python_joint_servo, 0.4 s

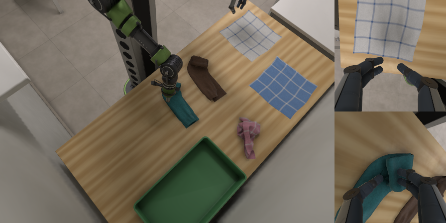R joints 6 -26 90 -23 -57 -103, 237 -234 814, -10 31 -95, -30 90 32, 30, tips 0 -24 145, 12 23 146, -12 23 146. L joints 39 -15 97 28 -106 32, 320 331 904, 21 2 -98, -28 -96 -8, 30, tips 0 24 145, 12 -23 146, -12 -23 146. Torso joints 843. Base. Camera 441 -624 1750, -16 29 -94, 86 51 1
right.servo_j([0.113, -0.456, 1.575, -0.402, -0.998, -1.806])
right.gripper.move(0.030)
right.move_thumb(0.000, -0.024, 0.145)
right.move_index(0.012, 0.023, 0.146)
right.move_middle(-0.012, 0.023, 0.146)
left.servo_j([0.686, -0.257, 1.688, 0.493, -1.856, 0.557])
left.gripper.move(0.030)
left.move_thumb(0.000, 0.024, 0.145)
left.move_index(0.012, -0.023, 0.146)
left.move_middle(-0.012, -0.023, 0.146)
torso.move(0.843)
base.move(0.000, 0.000, 0.000)

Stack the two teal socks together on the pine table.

right.servo_j([0.114, -0.441, 1.537, -0.405, -0.978, -1.796])
left.move_middle(-0.012, -0.024, 0.147)
